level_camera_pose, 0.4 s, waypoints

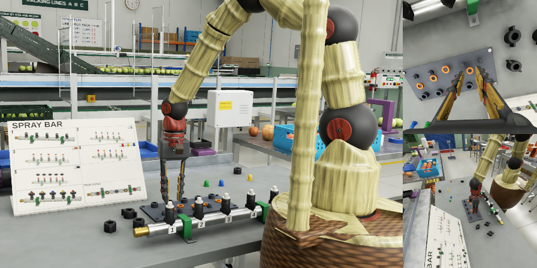R -73 426 1244, 1 100 0, -95 0 -30, 31. Base. Camera 1337, 1 18 98, 100 -4 0
R482606561501600500405500470031 B500500500

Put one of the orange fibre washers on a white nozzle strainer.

R482615561500600500405500470031
